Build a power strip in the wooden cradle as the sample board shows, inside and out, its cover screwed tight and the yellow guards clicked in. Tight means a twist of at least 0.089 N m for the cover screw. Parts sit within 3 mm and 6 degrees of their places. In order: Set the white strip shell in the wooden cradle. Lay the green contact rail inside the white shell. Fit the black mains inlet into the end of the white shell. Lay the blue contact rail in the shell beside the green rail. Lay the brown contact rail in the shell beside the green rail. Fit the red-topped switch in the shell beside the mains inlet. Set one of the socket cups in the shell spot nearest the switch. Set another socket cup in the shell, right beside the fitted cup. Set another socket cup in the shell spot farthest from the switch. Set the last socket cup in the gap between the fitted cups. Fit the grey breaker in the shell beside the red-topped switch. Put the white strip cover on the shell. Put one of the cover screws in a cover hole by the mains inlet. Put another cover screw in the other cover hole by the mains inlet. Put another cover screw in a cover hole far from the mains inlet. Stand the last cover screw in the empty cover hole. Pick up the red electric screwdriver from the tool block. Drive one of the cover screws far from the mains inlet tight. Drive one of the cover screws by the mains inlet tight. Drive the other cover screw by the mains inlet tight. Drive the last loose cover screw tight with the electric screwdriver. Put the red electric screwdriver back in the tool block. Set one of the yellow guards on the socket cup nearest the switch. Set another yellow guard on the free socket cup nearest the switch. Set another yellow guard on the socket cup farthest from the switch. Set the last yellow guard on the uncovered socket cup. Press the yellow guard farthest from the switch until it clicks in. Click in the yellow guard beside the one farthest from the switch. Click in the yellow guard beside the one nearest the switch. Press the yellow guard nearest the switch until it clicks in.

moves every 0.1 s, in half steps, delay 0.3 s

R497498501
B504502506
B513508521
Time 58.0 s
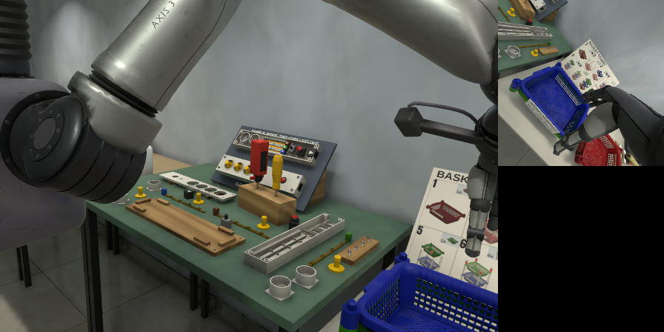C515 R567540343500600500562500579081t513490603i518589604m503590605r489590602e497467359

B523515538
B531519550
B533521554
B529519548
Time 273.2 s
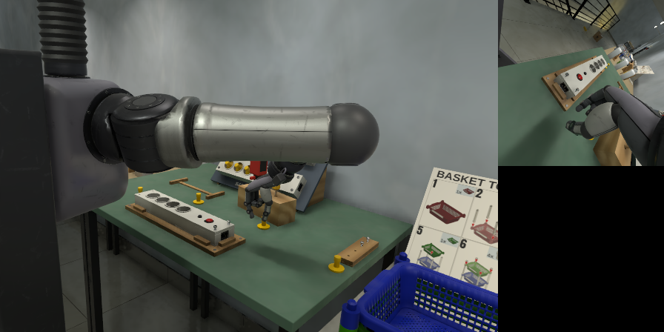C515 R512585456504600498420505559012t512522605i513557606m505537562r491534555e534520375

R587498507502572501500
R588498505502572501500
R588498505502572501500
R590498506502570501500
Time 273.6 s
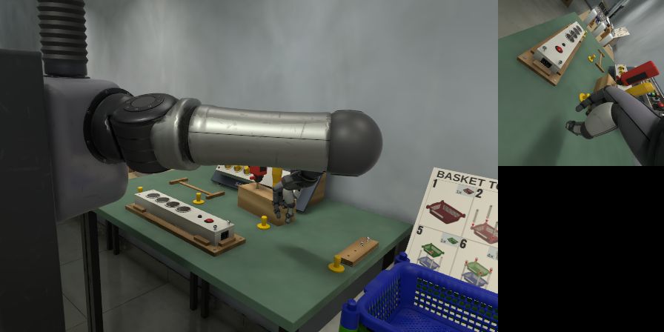C515 R527585457503600497450504587012t512522605i513557606m505537562r491534555e533521369

R590500506502570501500
R592500506503570499500
R592500506503570499500
R593502507503568499500
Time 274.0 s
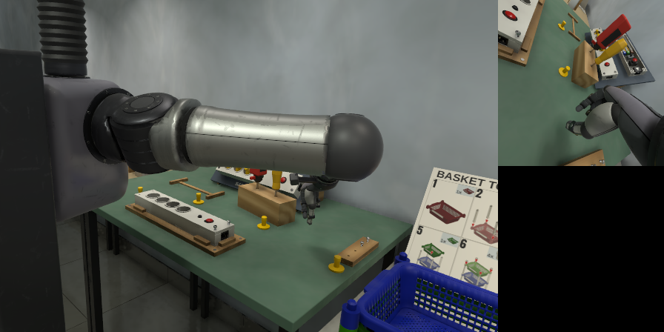C515 R540585458501600497485503599012t512522605i513557606m505537562r491534555e532522366

R594506505503566499500e507496527
R596514506503564499500e509498539
R593522507503560499500e508498545
R574530505503548499500e508502545
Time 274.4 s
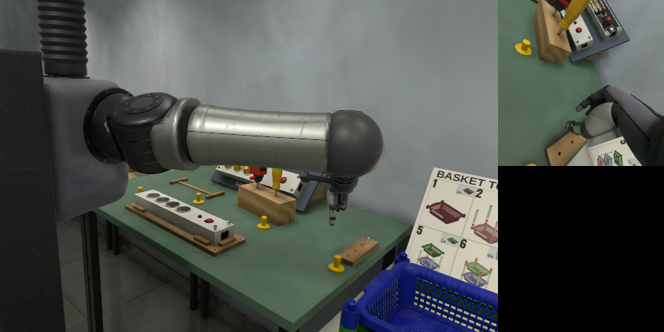C515 R558586459499600498530502595012t512522605i513557606m505537562r491534555e533521368

R551536503501532498500
R528528502501518498500
hold
hold
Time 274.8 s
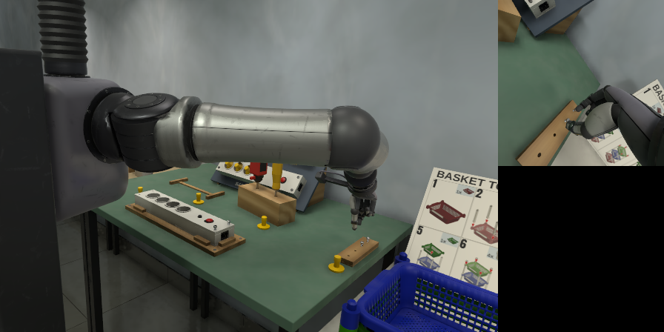C515 R574589460499600500560501580012t512522605i513557606m505537562r491534555e534521375

hold
hold
hold
hold
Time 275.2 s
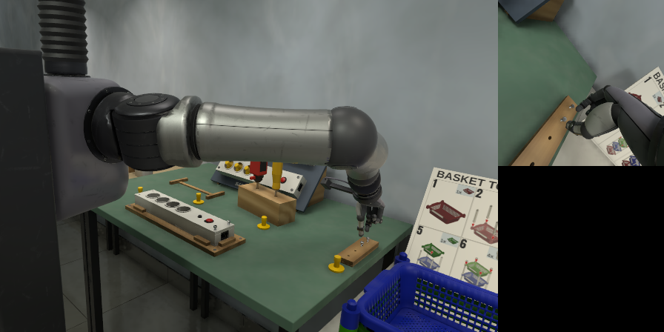C515 R577593460499600500567500575012t512522605i513557606m505537562r491534555e535521378

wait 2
R496516498
R496532498499500497500t500505500i500495500
R496542498t500506500i500494500
R496538500t500506500i500494500
R496524498t500505500i501494500
Rt500505500i501494500
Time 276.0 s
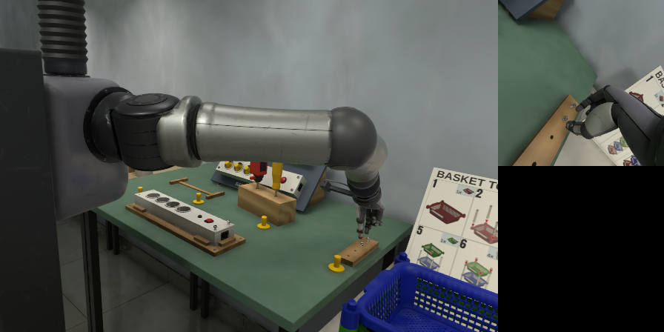C515 R577595460500600500566500575011t513523605i513556606m505537562r491534555e535522379

R498502499t500505500i501494500
Rt500501499i500497499
Rt500502499i500496498m500500499r500500499
Rm500500498
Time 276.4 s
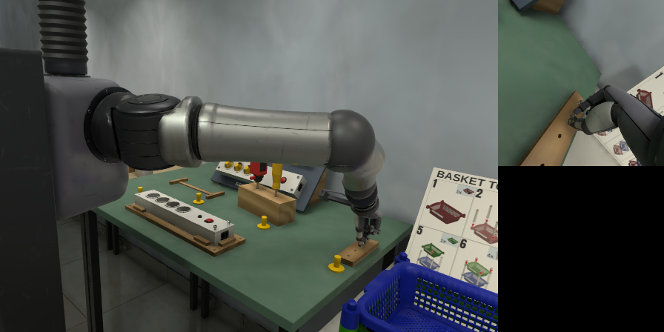C515 R577600460501600500566500575001t513529605i513549606m505537562r491534555e535523381

Rr500501498
hold
hold
R492474503500498500500
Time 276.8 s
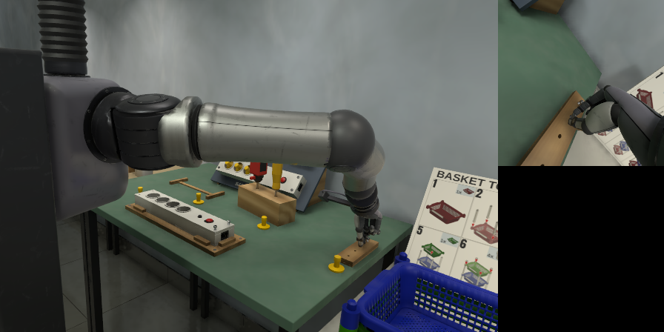C515 R577600460501600500566500575000t512529605i513547606m505537562r491534555e535523381

R484450506500496500500
R457426518500490500500
R426418528500484500500
R396430541500478500500
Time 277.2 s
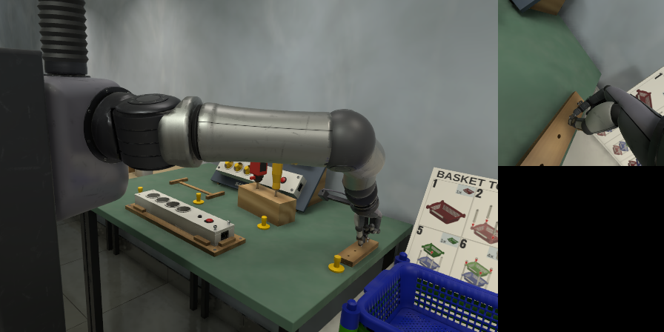C515 R577598460501600500566500575000t512529605i513547605m505537561r491535553e535522380

R377450547500474500500
R369472552498470499500
R364486552498470499500e502492525
R363494554500468500500
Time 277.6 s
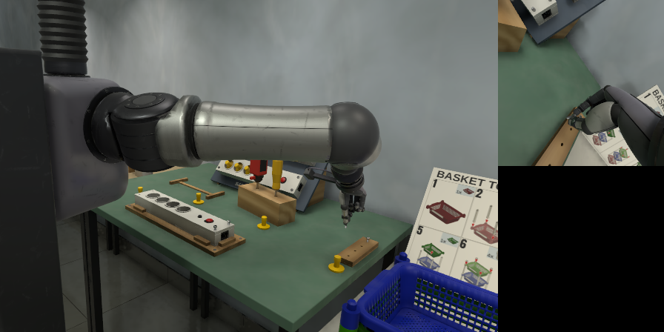C515 R564586465501600500559500581000t512529605i513547605m505537561r491535553e534519377

R361498553500468500500
R361500553500466500500
R364500552500466500500
R364500552499466502500
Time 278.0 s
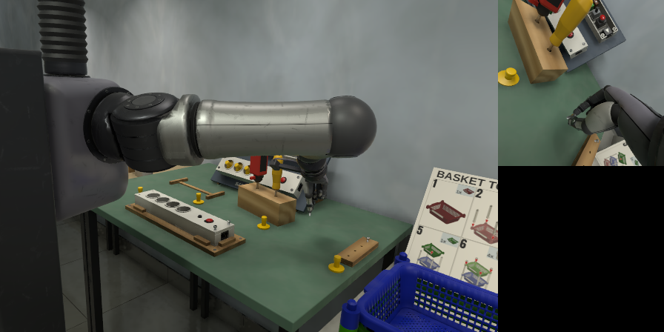C515 R542584474501600499543500590000t512529605i513547605m505537561r491535553e535518380

R364500552499464502500e489490576
R364498552500464500500e485492581
R365500551500464500500e478492587
R364498552500464500500e472490591
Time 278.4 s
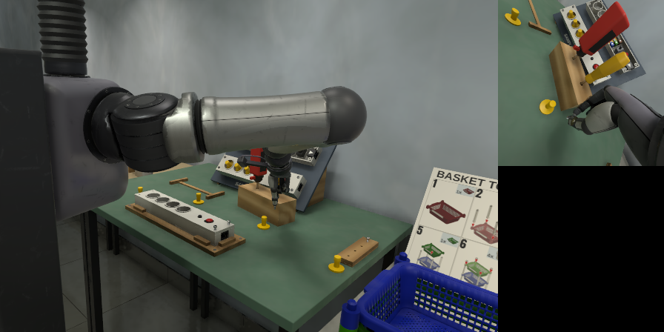C515 R520584483501600499525500597000t512529605i513547605m505537561r491535553e534515391

R364500552500464500500e467494593
R364500552500466500500e459496595
R365500551500466500500e452500595
R364498552502466501500
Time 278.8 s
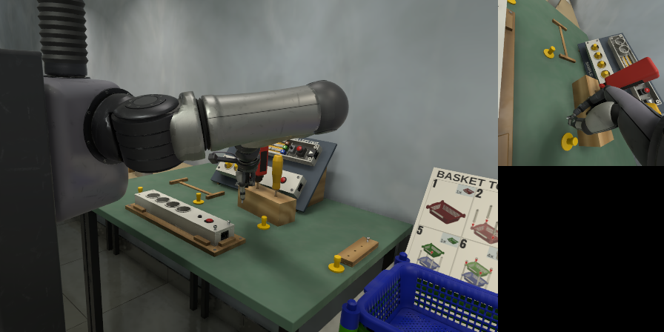C515 R497584492502600499504501600000t512529605i513547605m505537561r491535553e531513406

R364498552502466501500
R364498552502466501500
R362500552500468500500e423508586
R360500553500470500500e416514583
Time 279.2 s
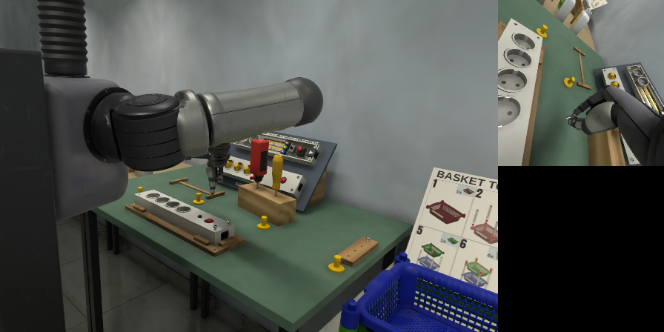C515 R475584501502600500484501599000t512529605i513547605m505537561r491535553e523513422

R361502553500472500500e410518578
R367506551500474500500e407524570
R376510547502476501500
R400516536502482501500
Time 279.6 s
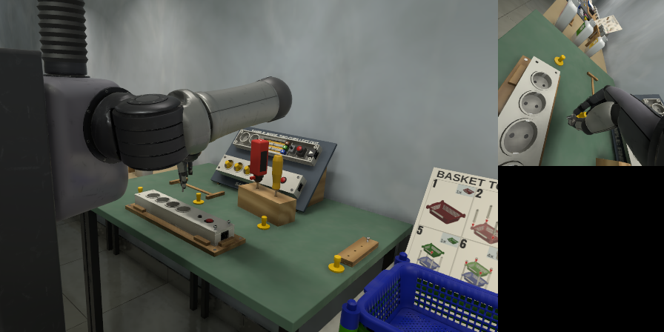C515 R452585510502600500466501594000t512529605i513547605m505537561r491535553e511513437

R429518525502488501500
R461514513
hold
R496502500
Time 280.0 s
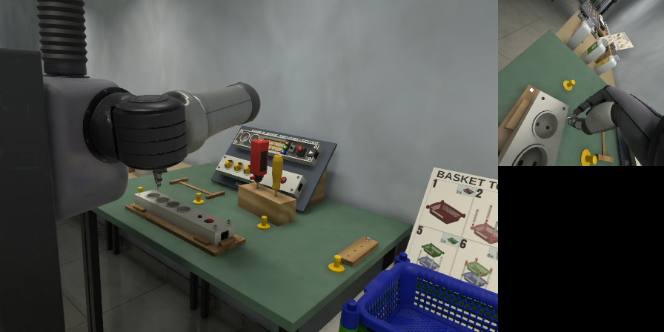C515 R432587518502600500454501589000t512529605i513547605m505537561r491535553e495517447

hold
hold
hold
hold
hold
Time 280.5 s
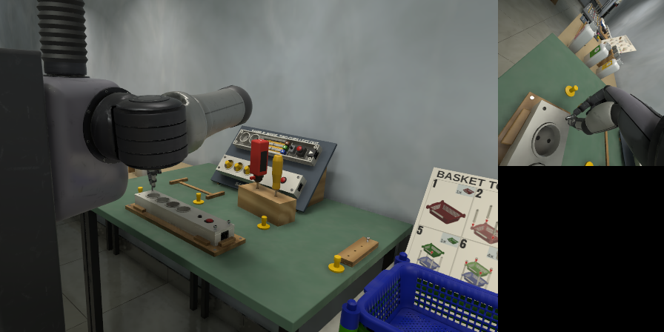C515 R429588519502600501453500588000t512529605i513547605m505537561r491535553e491519449

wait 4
R501500498
hold
hold
hold
R500498500496500498500
R502498501494498499500
hold
R500500500497500501500
R498502499
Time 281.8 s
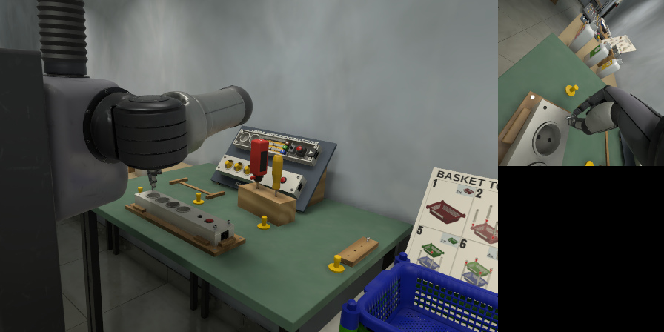C515 R429588519502600500453500588000t512529605i513547605m505537561r491535553e491519449

hold
R498502499
hold
hold
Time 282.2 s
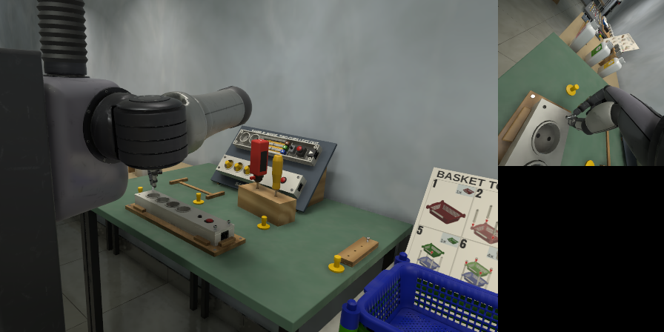C515 R430588519502600498452503588000t512529605i513547605m505537561r491535553e491520450

hold
R499500497
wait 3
R500502500
R500504500
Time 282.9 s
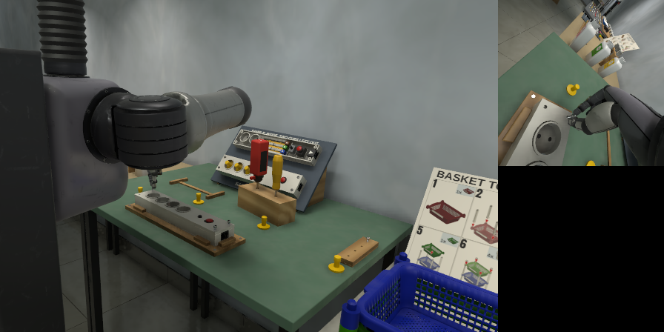C515 R430589519502600498453503588000t512529605i513547605m505537561r491535553e491520450

R500506500
R497506501
hold
R498504499
R500504500
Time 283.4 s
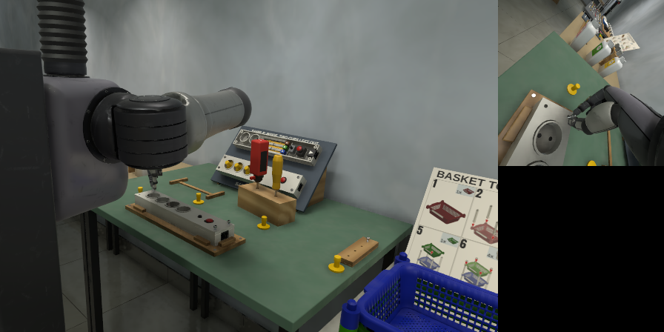C515 R430590519501600498453503588000t512529605i513547605m505537561r491535553e491520450

hold
hold
R499500497
R499500497498500499500
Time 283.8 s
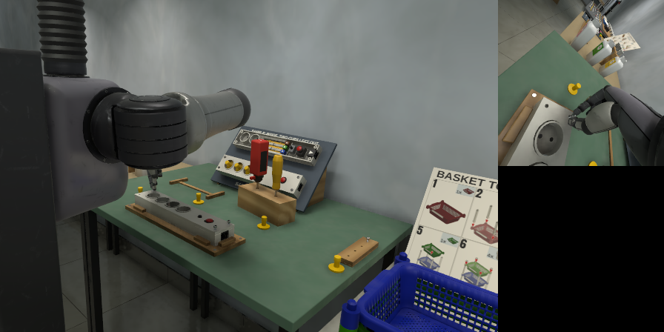C515 R430591519502600498453503588000t512529605i513547605m505537561r491535553e490521450

Rt501503499i500499500m500500499
R498498499t500501500m500500499
Rt500499500i500501500m500500501
Rt500497500i500502500m500500501
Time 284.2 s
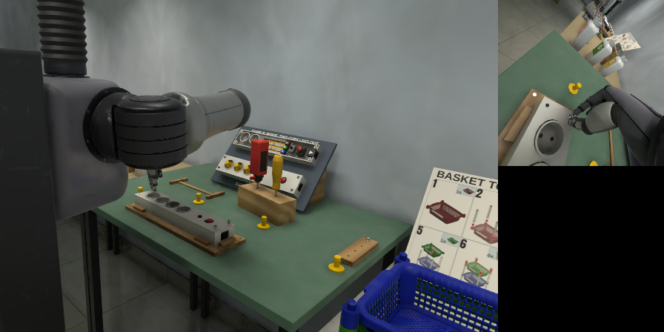C515 R430591519502600497453503588000t512529605i513547605m505537561r491535553e490521450

Rt500496500i500503500
Rt500495500i499504500
Ri499506500r500500501
Rm500500501
Rr500499502
